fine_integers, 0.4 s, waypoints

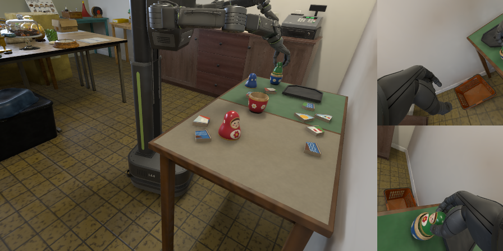R 623 118 907, 0 0 -100, 92 40 0, 27, tips 12 20 104, 18 58 105, 3 60 105, -10 54 102, -23 55 91. L 552 384 1041, 0 -1 -100, -100 -1 0, 26, tips 13 -13 105, 12 -66 105, 5 -36 62, -8 -34 55, -18 -33 50. Base. Camera 488 -1166 1205, -23 83 -51, 95 29 5
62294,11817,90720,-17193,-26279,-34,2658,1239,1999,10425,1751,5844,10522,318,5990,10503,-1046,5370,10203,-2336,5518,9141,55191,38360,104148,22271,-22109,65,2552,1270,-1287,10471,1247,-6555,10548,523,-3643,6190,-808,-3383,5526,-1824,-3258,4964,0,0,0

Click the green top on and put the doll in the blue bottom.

62314,11780,88470,-17211,-26292,-49,1214,1332,3792,9926,1689,4774,10238,333,5296,10322,-1047,5411,10204,-2295,5555,9138,55158,38361,104162,22271,-22107,71,2513,1306,-1322,10463,1288,-6612,10546,526,-3640,6158,-808,-3386,5536,-1794,-3236,4894,4,-4,-1
